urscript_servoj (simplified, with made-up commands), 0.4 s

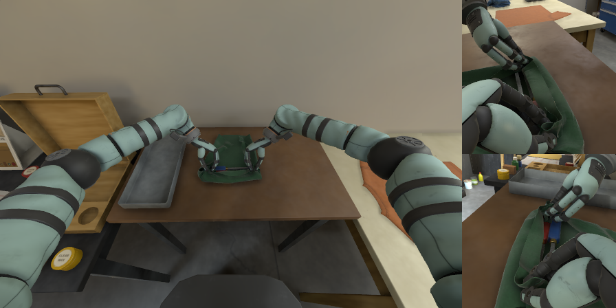R joints 83 42 -78 64 162 -91 -12, 496 -82 30, -61 3 -79, 16 98 -9, 0, tips 13 32 104, 18 45 106, 3 44 105. L joints 76 40 -64 65 154 -98 -4, 491 78 32, -62 -2 -79, -14 99 9, 2, tips 13 -33 103, 17 -48 104, 4 -46 103. Torso joints 210. Base. Head 0 39. Camera 166 0 480, 66 0 -75, 0 -100 0
right: servoj([1.4409, 0.7304, -1.3604, 1.1255, 2.8342, -1.5819, -0.2062])
right: rq_move(255)
right: set_thumb([0.013, 0.032, 0.104])
right: set_index([0.018, 0.045, 0.106])
right: set_middle([0.003, 0.044, 0.105])
left: servoj([1.3297, 0.6897, -1.1249, 1.1407, 2.6887, -1.7093, -0.0655])
left: rq_move(248)
left: set_thumb([0.013, -0.033, 0.103])
left: set_index([0.017, -0.048, 0.104])
left: set_middle([0.004, -0.046, 0.103])
set_torso([0.210])
set_base([0.000, 0.000, 0.0000])
set_head([-0.0015, 0.6791])

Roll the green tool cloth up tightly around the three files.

right: servoj([1.4411, 0.7294, -1.3604, 1.1231, 2.8352, -1.5833, -0.2064])
right: rq_move(171)
right: set_thumb([0.013, 0.021, 0.104])
right: set_index([0.018, 0.059, 0.105])
right: set_middle([0.003, 0.061, 0.104])
left: servoj([1.3285, 0.6894, -1.1259, 1.1414, 2.6844, -1.7068, -0.0666])
left: rq_move(170)
left: set_thumb([0.013, -0.020, 0.105])
left: set_index([0.017, -0.058, 0.105])
left: set_middle([0.003, -0.064, 0.106])
set_base([0.000, 0.000, -0.0002])
